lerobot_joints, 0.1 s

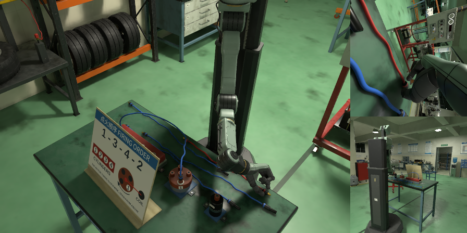R joints -20 35 58 52 -101 -149, 575 371 822, 19 61 -77, -95 31 1, 16, tips 20 31 148, 21 79 150, 8 53 89, -13 48 79. Torso joints 623. Base. Camera 1470 389 1920, -68 -35 -64, -45 90 -1
{"j1.pos": -19.8, "j2.pos": 35.4, "j3.pos": 57.7, "j4.pos": 52.4, "j5.pos": -101.4, "j6.pos": -148.9, "grip.pos": 14, "thumb_x.pos": 19.8, "thumb_y.pos": 31.1, "thumb_z.pos": 148.5, "index_x.pos": 20.5, "index_y.pos": 79.4, "index_z.pos": 150.0, "middle_x.pos": 8.4, "middle_y.pos": 52.6, "middle_z.pos": 89.2, "ring_x.pos": -13.2, "ring_y.pos": 48.2, "ring_z.pos": 79.3, "t1.pos": 622.6, "forward.pos": 0.0, "left.pos": 0.0, "turn_left.pos": 0.0}

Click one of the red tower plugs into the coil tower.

{"j1.pos": -19.9, "j2.pos": 35.4, "j3.pos": 56.7, "j4.pos": 52.2, "j5.pos": -100.6, "j6.pos": -149.7, "grip.pos": 13, "thumb_x.pos": 19.7, "thumb_y.pos": 31.4, "thumb_z.pos": 148.6, "index_x.pos": 20.2, "index_y.pos": 79.8, "index_z.pos": 150.3, "middle_x.pos": 7.4, "middle_y.pos": 52.6, "middle_z.pos": 89.4, "ring_x.pos": -13.2, "ring_y.pos": 48.2, "ring_z.pos": 80.5, "t1.pos": 622.6, "forward.pos": 0.0, "left.pos": 0.0, "turn_left.pos": 0.0}
